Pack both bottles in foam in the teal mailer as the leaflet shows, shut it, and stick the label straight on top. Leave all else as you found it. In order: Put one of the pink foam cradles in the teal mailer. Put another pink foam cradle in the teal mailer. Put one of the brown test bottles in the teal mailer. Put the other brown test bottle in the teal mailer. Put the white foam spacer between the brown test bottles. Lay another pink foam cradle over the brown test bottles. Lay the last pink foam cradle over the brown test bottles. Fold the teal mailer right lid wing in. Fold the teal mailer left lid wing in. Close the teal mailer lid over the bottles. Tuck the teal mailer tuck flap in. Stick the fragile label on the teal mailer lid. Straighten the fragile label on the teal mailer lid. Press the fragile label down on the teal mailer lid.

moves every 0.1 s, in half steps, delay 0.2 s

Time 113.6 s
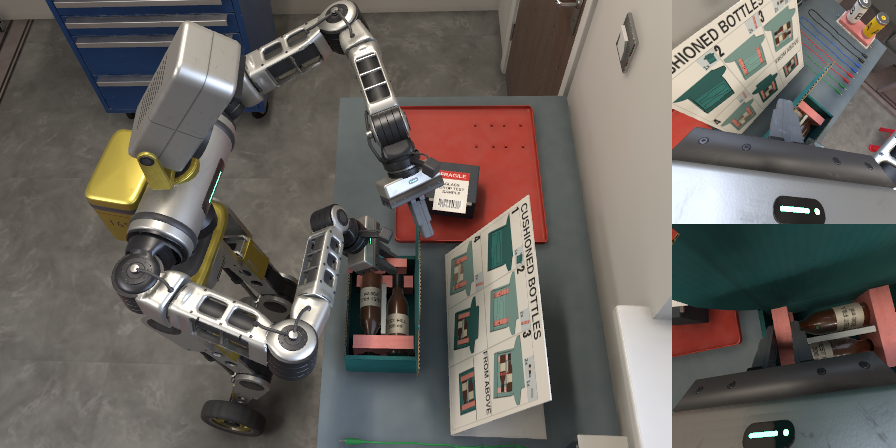C558 R508828423557582498494501400020e461772355 L523778412530574440411500455000e486741514

hold
hold
R512516500
R522532500
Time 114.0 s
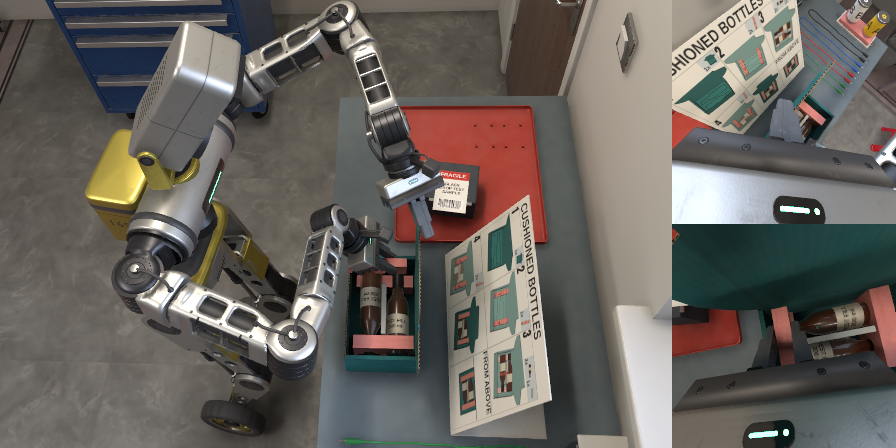C558 R508828423557582498494501400020e461772355 L523778412530574440411500455000e486741514

R518544500
R508544502e502518510
R502536500
R500526500
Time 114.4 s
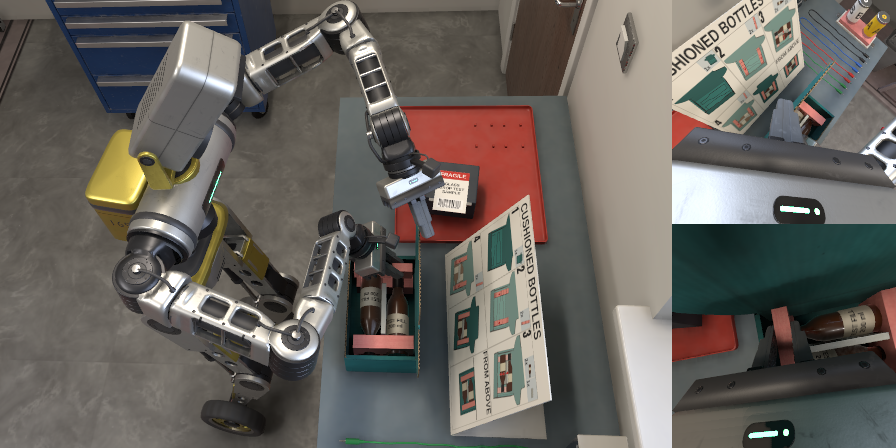C558 R511836423557582497494501400020e461776357 L523778412530574440411500455000e486741514

R500522500
R500518500
R500510500
R500504500500500500513
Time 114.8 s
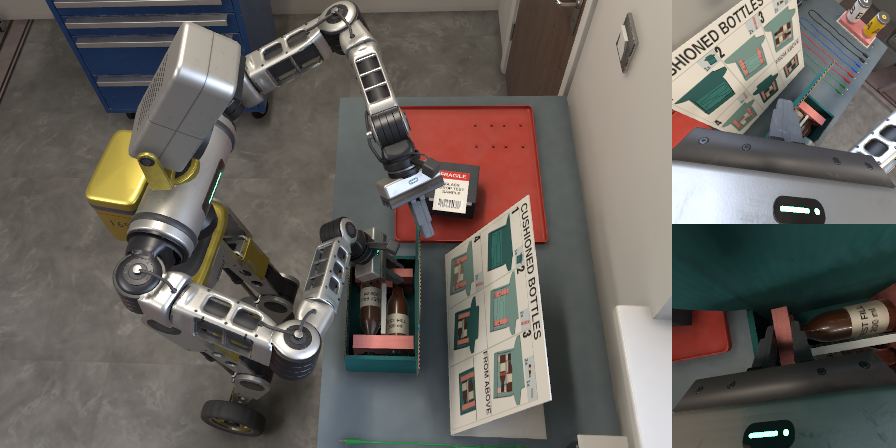C558 R511841423558582497494501400020e461778357 L523778412530574440411500455000e486741514

hold
hold
hold
hold
hold
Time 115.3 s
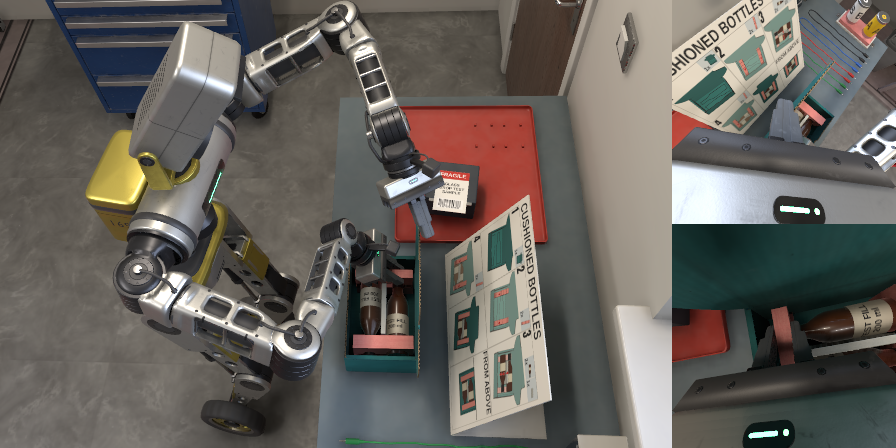C558 R511842423558582497494501400020e461779357 L523778412530574440411500455000e486741514

hold
hold
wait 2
R500470500
R500442496500498502500
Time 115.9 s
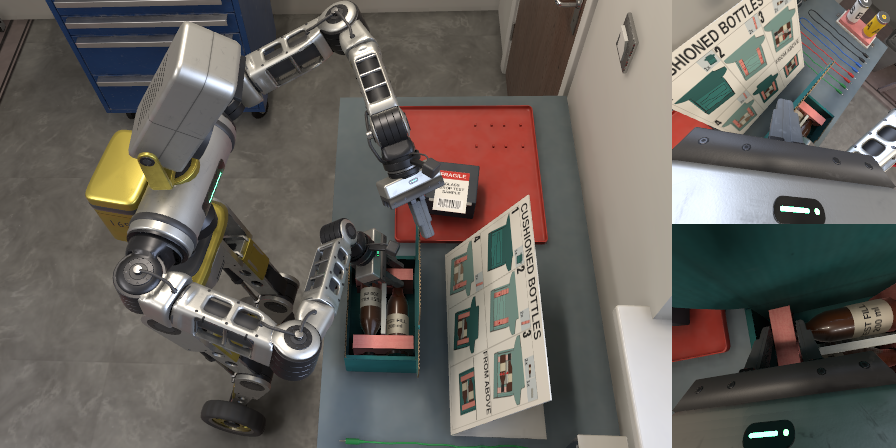C558 R511842423558582497494501400033e461779357 L523778412530574440411500455000e486741514

R496428482500488502500
R493434466498478504500
R491444454500470506500
R489456450500466508500e457458427
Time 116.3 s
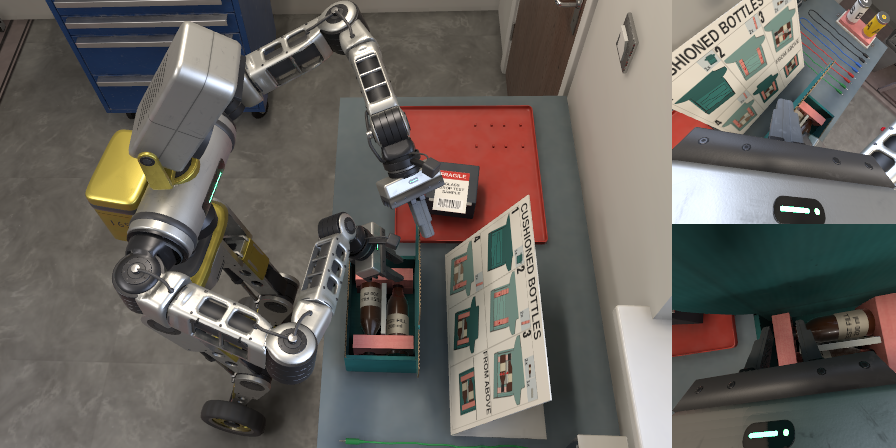C558 R510827418556583503506500400033e459771351 L523778412530574440411500455000e486741514

R487464446500464506500
R487464444500464506500
R487464444502464506500
R487462444502462506500
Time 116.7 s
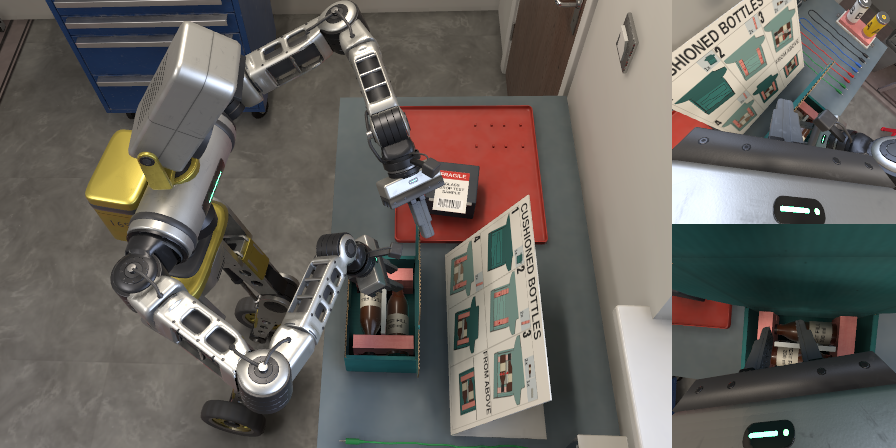C558 R507819407549585518531501405033e448763336 L523778412530574440411500455000e486741514

R487462444502462504500
R489464444502464502500
R489464444502464500500
R487464444504462500493
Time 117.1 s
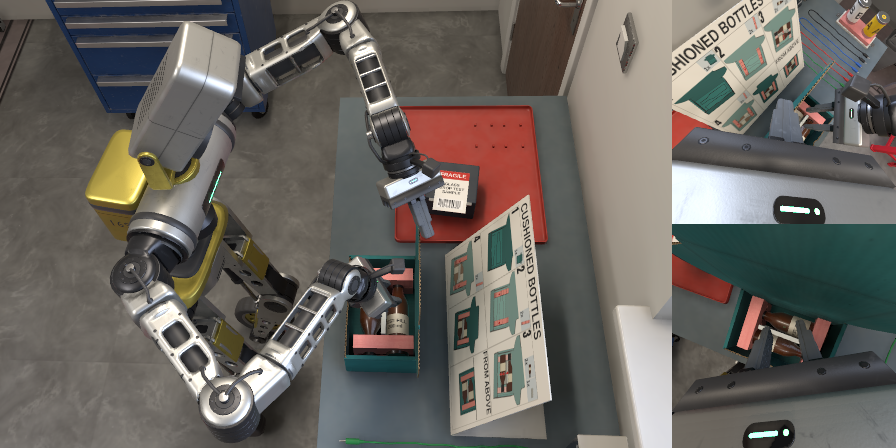C558 R505811396541586530553504415033e436761325 L523778412530574440411500455000e486741514

R487464442504462500500
R491468444504462498500
R497474446506462498500
R503480446506462498500
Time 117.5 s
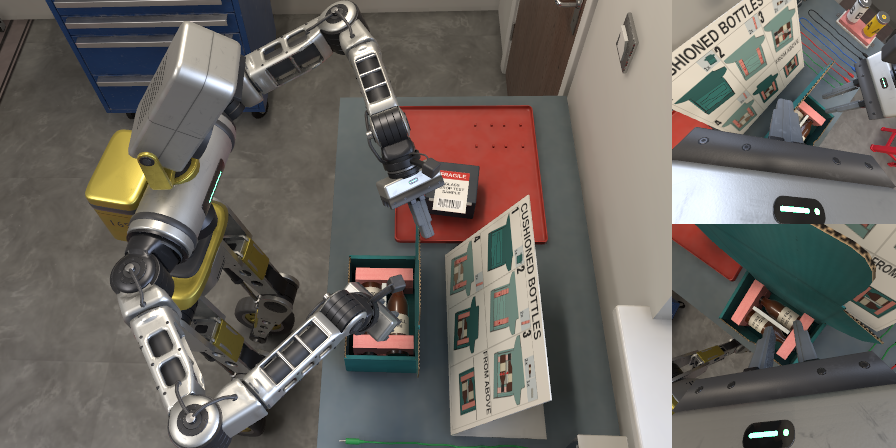C558 R502803383531584544576506435026e426762319 L523778412530574440411500455000e486741514

R509488446508464496500
R515494448508464494500
R523502448508464492500
R531508450510464492500
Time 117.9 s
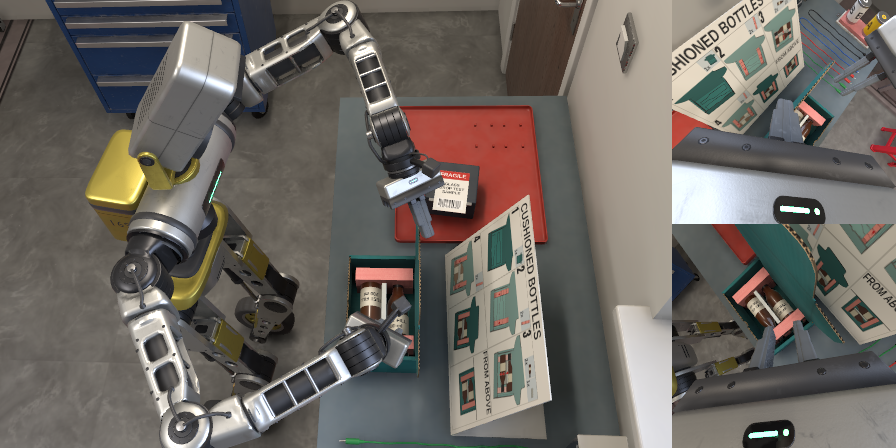C558 R504801372521581555589507455026e425764318 L523778412530574440411500455000e486741514

R535514449510464494500
R537516449510466492500
R537516451510468492500
R535516453508470492500
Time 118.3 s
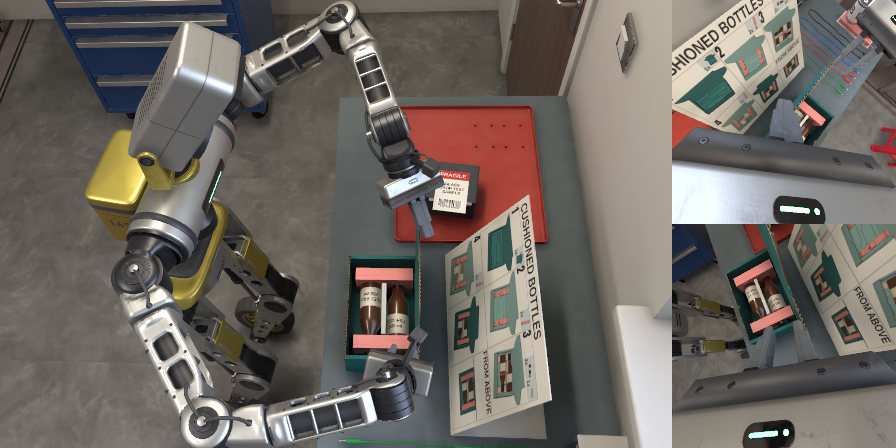C558 R512803360509575566599504483026e434768323 L523778412530574440411500455000e486741514

R524512468506480494500
R510506486
R502502496500498498500
hold
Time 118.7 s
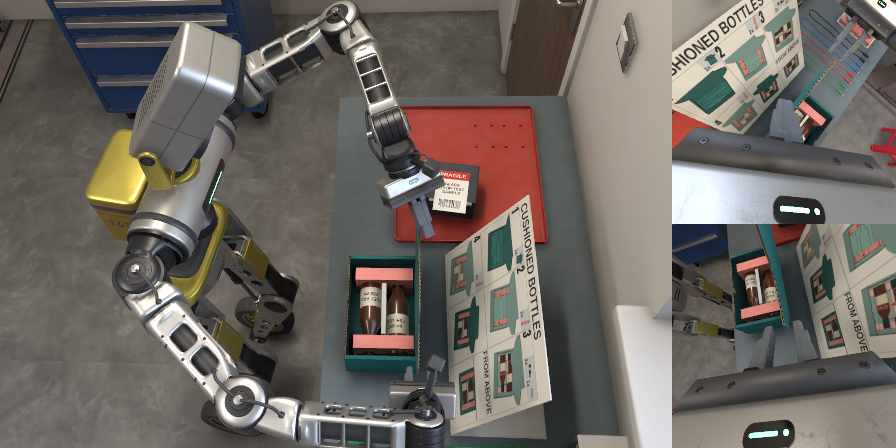C558 R516805355503572570600501495026e444769331 L523778412530574440411500455000e486741514

hold
R500502504
R500518518
R501538536500502502500
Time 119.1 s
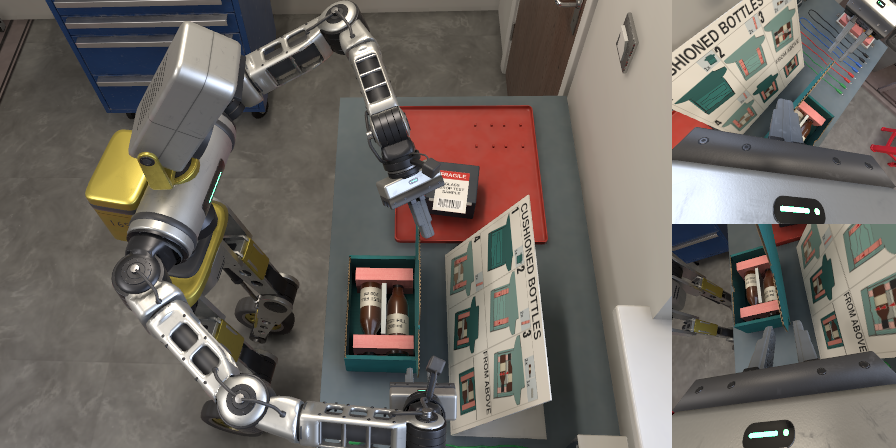C558 R516806355503572570600500496026e444769331 L523778412530574440411500455000e486741514

R501550546
R501548546e496516498 L500502498
R503538536 L504514488
R502526524 L508528478
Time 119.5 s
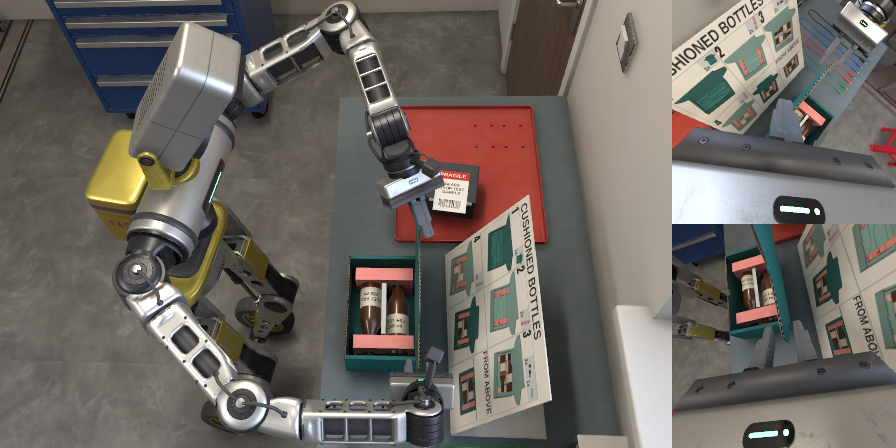C558 R516816365502572570600501495026e443773331 L523778412530574440411500455000e486741514

R500516514 L510536474
R500508506500500500474 L510532476
R500502502 L506520484e504500484
R500502502
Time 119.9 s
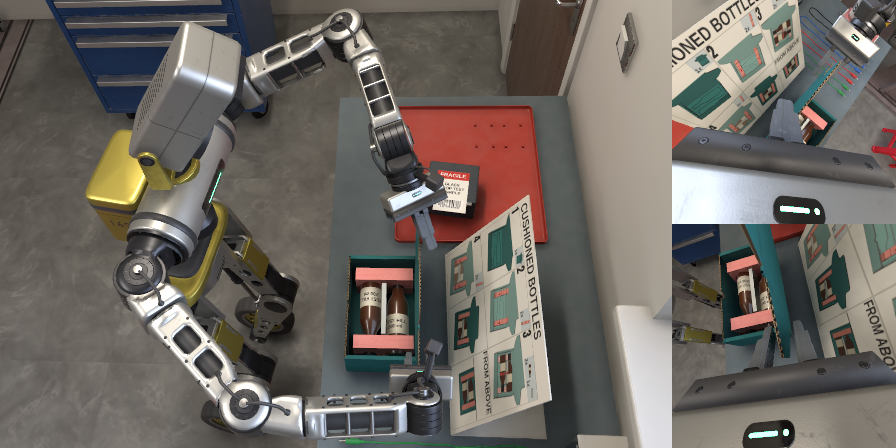C558 R517819367503572570600501495024e443775331 L525784407530574440411500455000e488744509

hold
hold
hold
R498502502500508500500 L476500502
R494502504500518500500 L452500503
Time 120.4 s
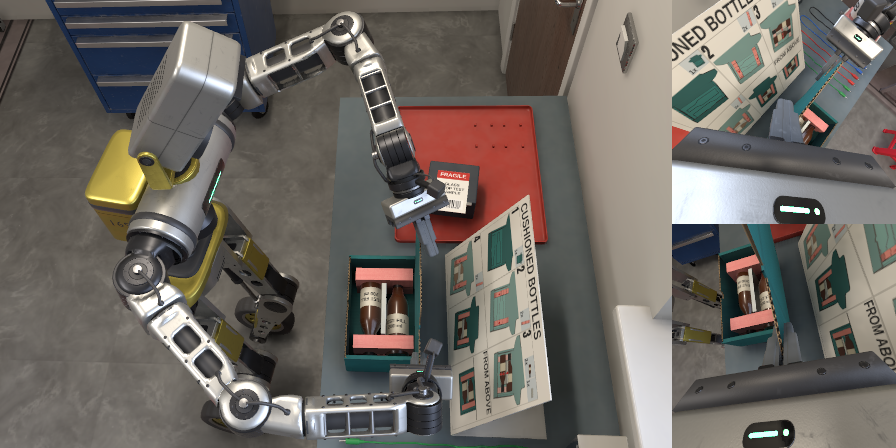C558 R517819367503572570600501495002e443775331 L525785406530574440411500455000e488743508

R494502504500522500500 L442506503
R494502504500522502500 L446516503
R496502504500522504500 L450526503
R496502504500524504500 L452538503
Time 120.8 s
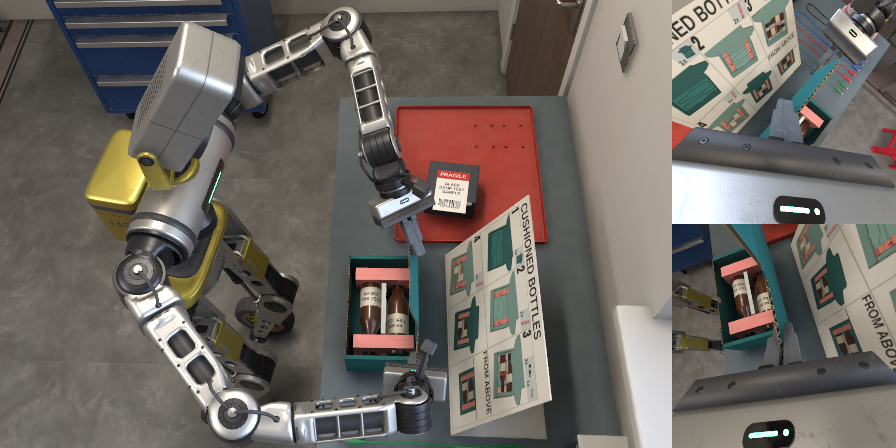C558 R516819368512572569599499484002e436775325 L516786407531574440411500455000e487741511

R496502504500524504500 L460550503
R498502504500524506500 L472558500
R498502504500522506500 L484562500e508518492
R496502504500522504500 L494562500
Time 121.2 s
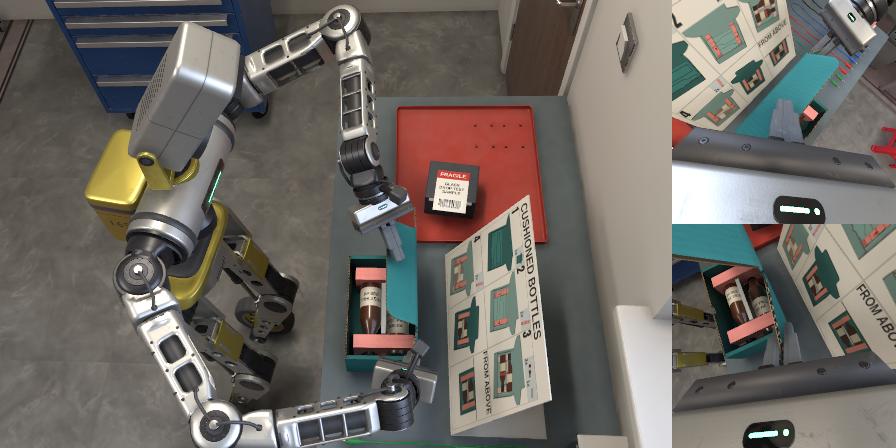C558 R514819368523571566595499468002e430775321 L508794407531574440411500455000e488743512

R496502504500522502500 L506562500
R496502504500522504500 L514554500
R496500504500522504500 L502512500
R496502504500522504500 L488466500
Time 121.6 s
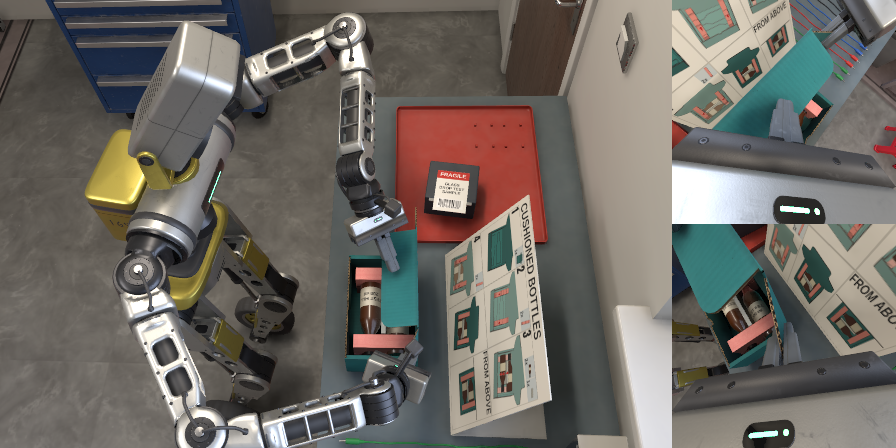C558 R513819369534571561588499452002e425774319 L508806407531573440411500455000e489748510

R496502506500522502500 L494436500
R494502504500520502500 L510432504e486462508
R496502504500516502500 L528448526500502502500
R498502504500512502500 L539468551500504504500
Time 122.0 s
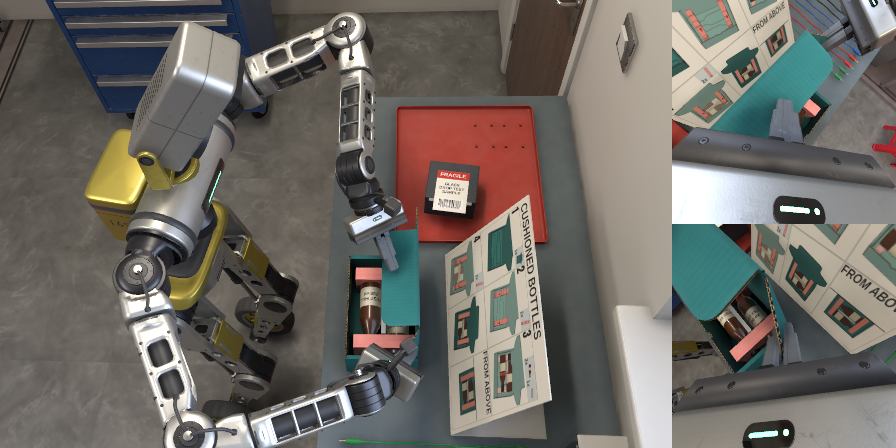C558 R513819369542572556580500440002e421772317 L507797407530574440411500455000e488743511

R498502504500510502500 L547488573502506506500
R498502502500508502500 L549502581502510508515
R498502502500508502500 L551508587502510508500
R498502504500510502500 L551510589502508508527
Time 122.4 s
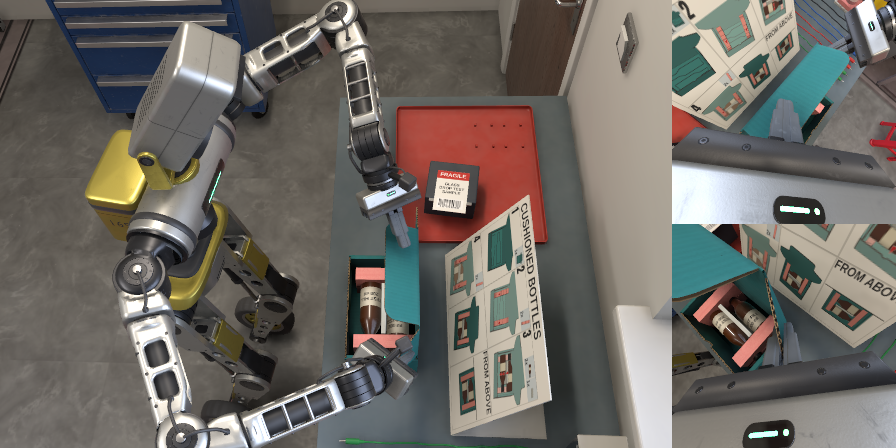C558 R512819370547572552574500433002e419771316 L515791419526576440409497458001e484746524

R498502504500510502500 L549508587502508508500
R498502504500508502500 L549508587502510508525
R498502502500508502500 L549508587500510506500
R498502504500510500500 L547512583500510506500
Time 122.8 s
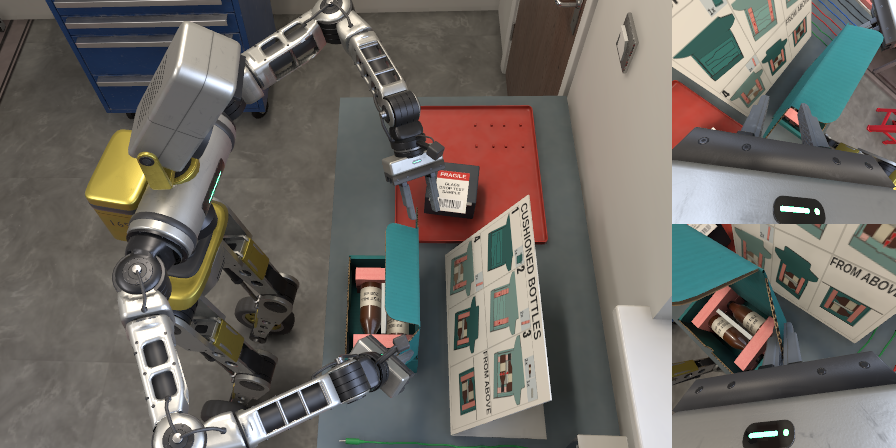C558 R512819370550572548569501427002e418771316 L527793440516578439407491465067e480753535

R498502504500510500500 L543530559502508506500e500516504
R498502502500508502500 L536546531502506506500
R500502502 L522538512
hold
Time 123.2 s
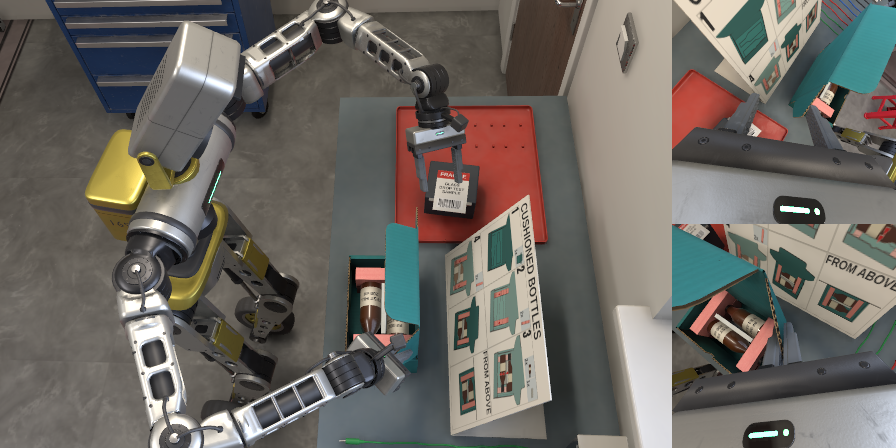C558 R511819370554572545564500423002e417770315 L535797453509578439405488470067e479758537

hold
hold
R500502502500504500500 L498524482
R498502504500510500500 L491548466
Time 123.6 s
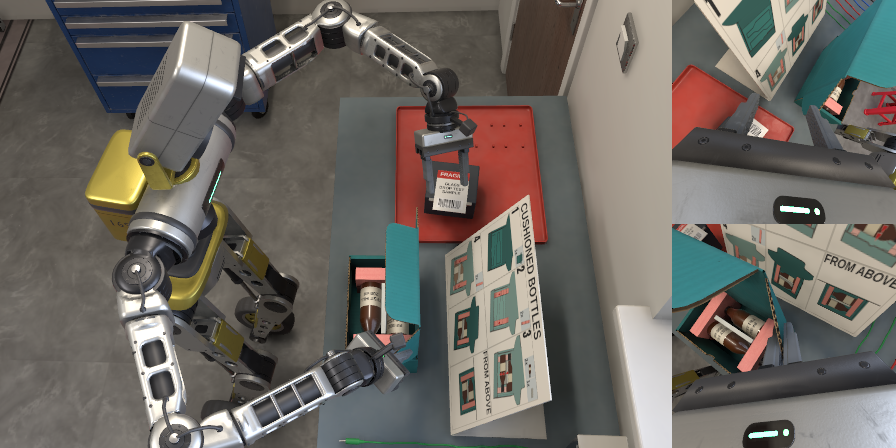C558 R511819370554572544563500422002e417770315 L537801453508579439405487471067e480758536

R500502504500510502500 L479548466
R500502504500510502500 L470530478500504500500
R500502504500510502500e502492500 L462512489498516500500
R500502504500510500500 L460504491496528500500
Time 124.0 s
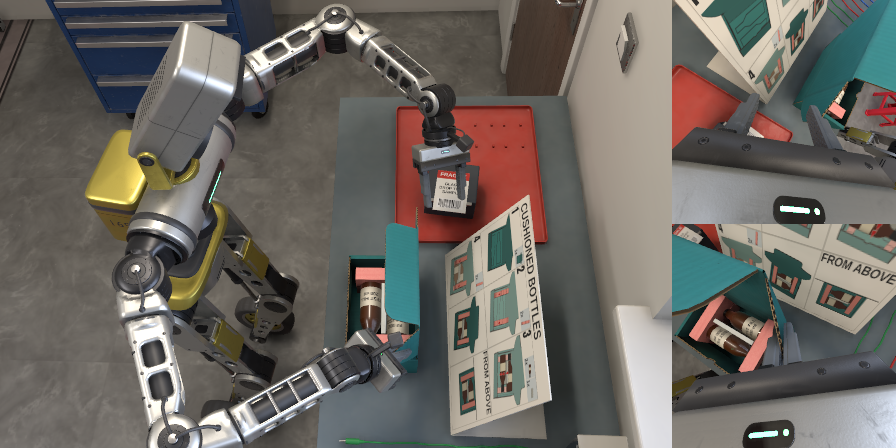C558 R511819371556572541558501419002e417770315 L534808448508579439405487471067e481761535

R500502504500510500500 L460500489494536500500
R500502504500512502500 L460502485494538502500
R500502504500512502500 L460502477496538502500
R502502504500512502500 L460502471496538500500
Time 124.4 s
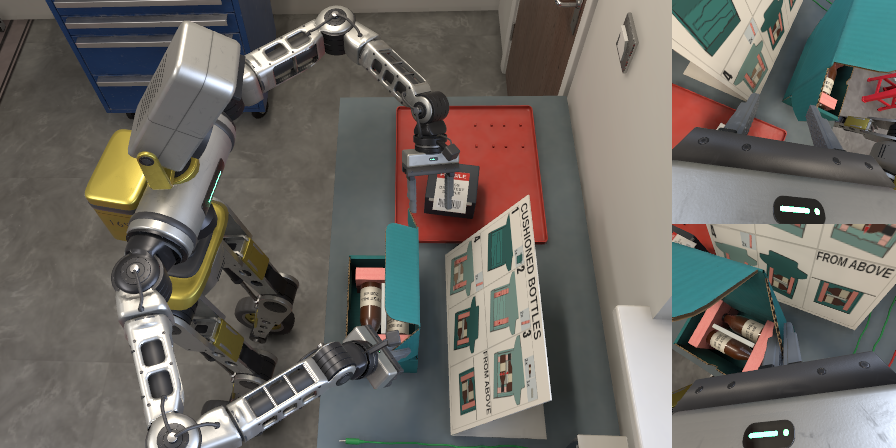C558 R511819371560571536552500414002e417769315 L526809445495577436401487492066e481764534

R502502502500510502500 L461502463496538500500
R502500502500510502500 L467502460494536500500
L473502456494536500500
L479502454496532500500
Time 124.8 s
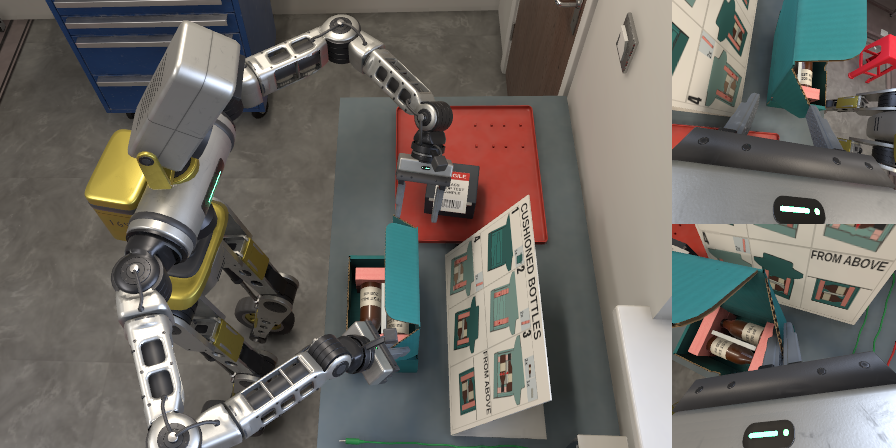C558 R510819372562572531545500411002e417769315 L518809439477575438403486519067e485766528

L485504450498524500500e523502444
L489504454498516500500e517496454
Re502496500 L496504470e508498474
hold
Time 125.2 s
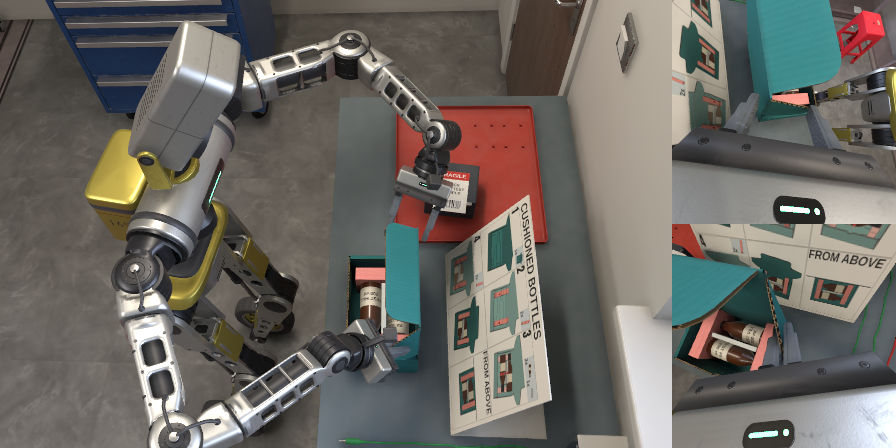C558 R511819372562572530543500410002e417769315 L513809429464573442409487540067e490767517

L502502498
hold
R500502500500502500514
R502502500
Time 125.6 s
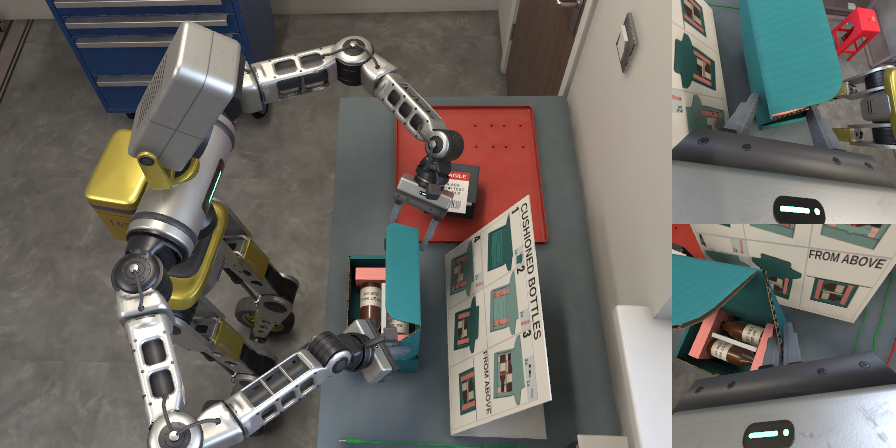C558 R511819372562572530543500410002e417768315 L513809427462572442410487542067e490767516

hold
hold
R498500504500498500513
R488496514500490498500
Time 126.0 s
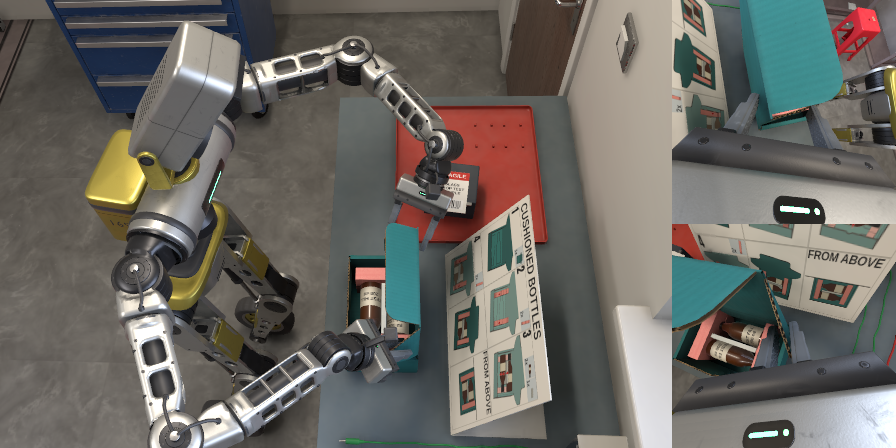C558 R511819372563572530543500409016e417768315 L513809427462572442410487542067e490767516

R478492524500484496513
R478492526502480496500
R482496522502480498511
R484498522502480498500
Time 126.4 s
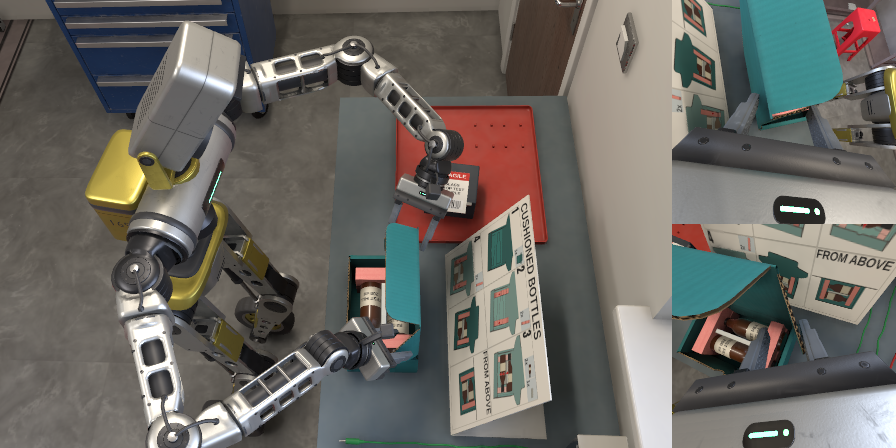C558 R508818375561571535550500413043e416768315 L513809427463572442410487542067e490767516

R486498522502478496500
R488498518504478496500
R490500512504480498500 L498502500
R486504508504486496500 L484506498
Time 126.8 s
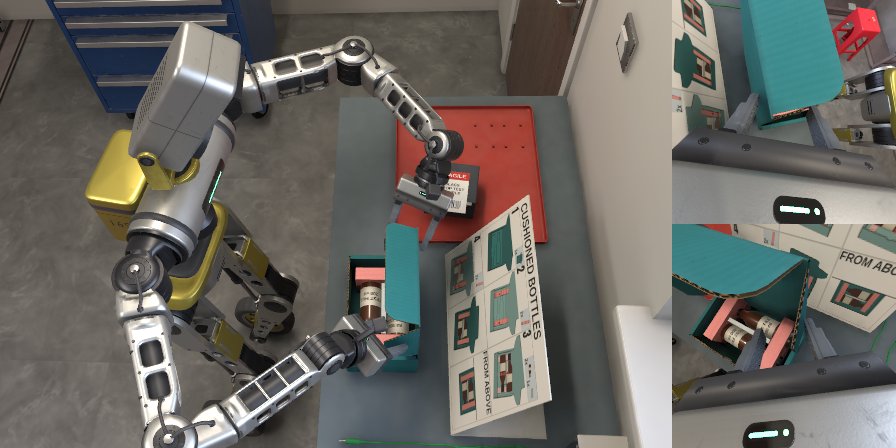C558 R505818379557569545562500422054e415769314 L513809427463572442410487542067e490767516

R482510504506494494500 L468510496
R478514504508498492500 L462514497
R478516502508500492500 L462520497
R480518504508500494500 L468524496
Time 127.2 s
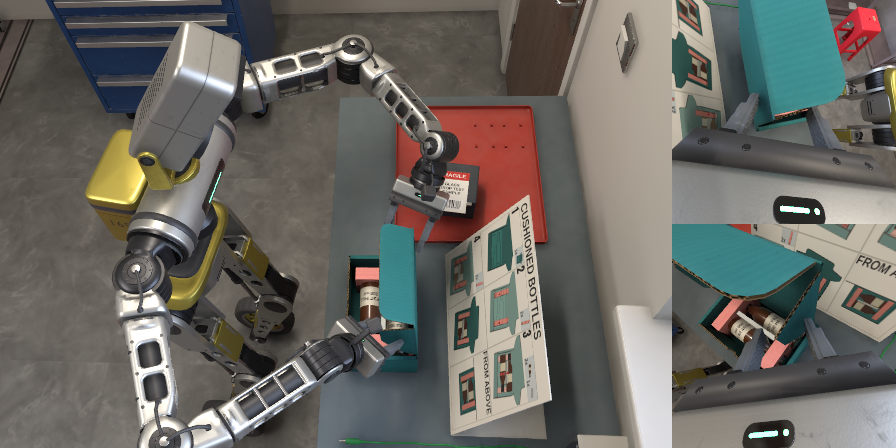C558 R502819380556565551568500426054e411770313 L509811426463573442410487541067e489767519

R482518504508500494500 L472524496
R484520502506498492500 L476524498
R484520502506498492500 L478526502
R484520504508500492500 L482526504
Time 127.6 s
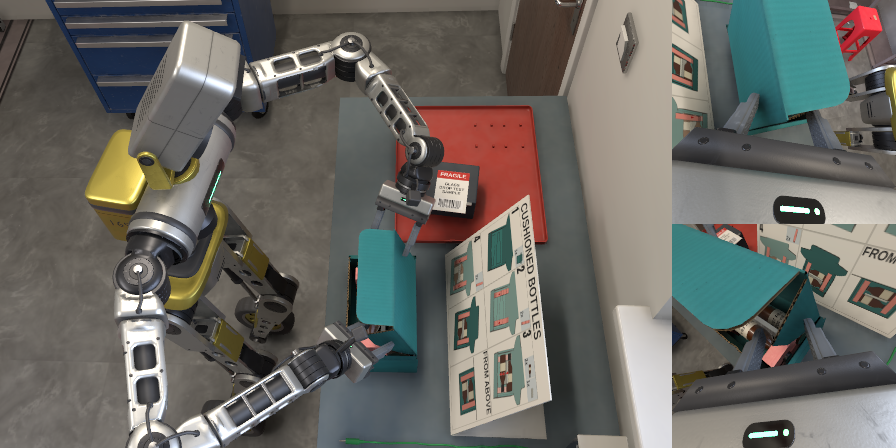C558 R497823380560559555568500426054e406772313 L502815426464572441410488541067e488769521

R486520504508500492500 L484524506
R492514504 L488516506
hold
L498506502
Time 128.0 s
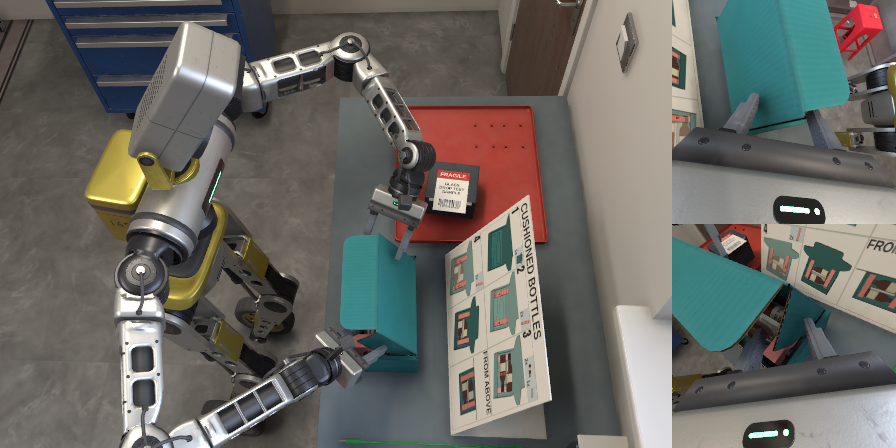C558 R494826380563553557567500426054e402774312 L500818427463572441410488541067e487771523

hold
R500498500
R488488488
R472474476
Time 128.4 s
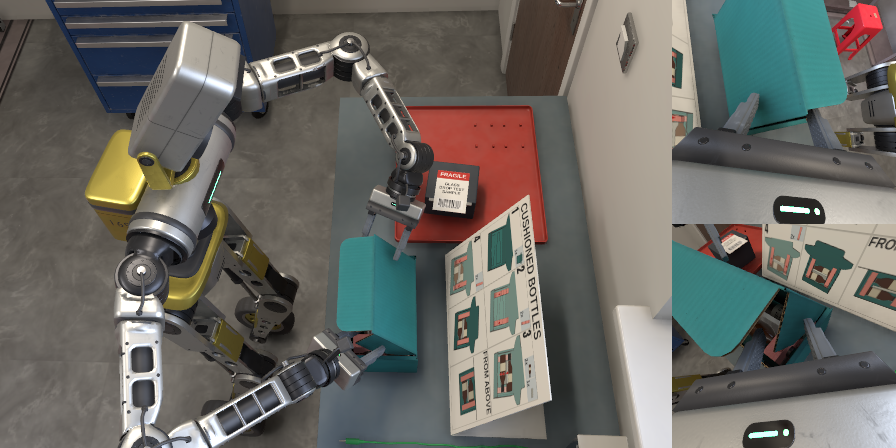C558 R494826380563553557567500426054e402774312 L499819427463572441410488542067e487771523

R455460465500496500500
R447450461498494502460
R450444477494484506500 L498510506
R458440497490474508460 L496514512
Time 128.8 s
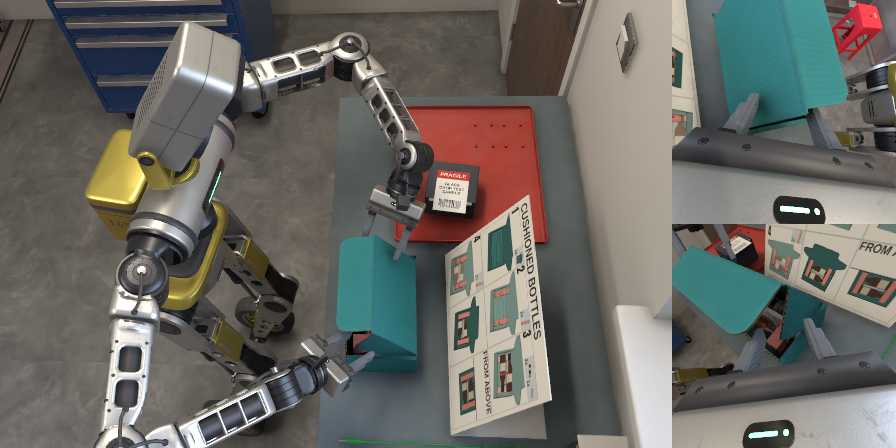C558 R484817373560554558570500428030e389770312 L499819427463572441410488541067e487771523

R466446515488468508485 L496518516
R468456526488468508500 L496518516
R475476548488470508500 L496518516
R483498568488472508500 L496516514
